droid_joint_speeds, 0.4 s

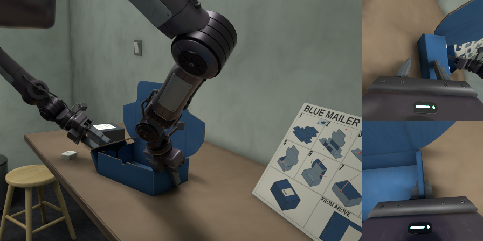R joints 43 29 -95 79 -17 -46 105, 490 -95 22, 49 2 -87, 3 -100 0, 9. L joints 22 56 -73 81 -3 20 98, 455 199 68, 47 -69 -55, -17 -69 70, 60. Torso joints 937. Base. Camera -223 -714 427, 74 63 -23, 65 -76 4

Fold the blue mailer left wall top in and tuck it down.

[0.00, 0.00, 0.00, 0.00, 0.00, 0.00, 0.00, 0.93, 0.03, -0.08, 0.00, 0.22, -0.06, -0.40, -0.03, 0.46, 0.000, 0.000, 0.000, 0.000]
